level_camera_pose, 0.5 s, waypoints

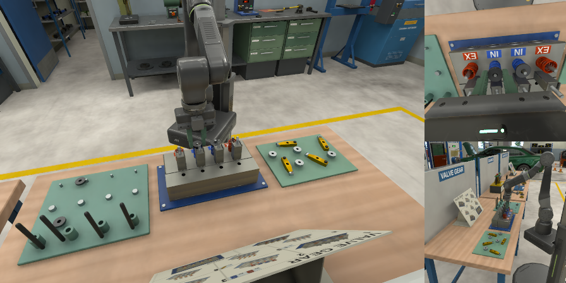R -54 428 525, 0 100 0, 97 0 25, 29. Base. Camera 561, -1 63 78, 100 1 0
R487607381500600500597500525029 B500500500

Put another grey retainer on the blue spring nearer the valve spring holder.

R486609381500600500597500525025
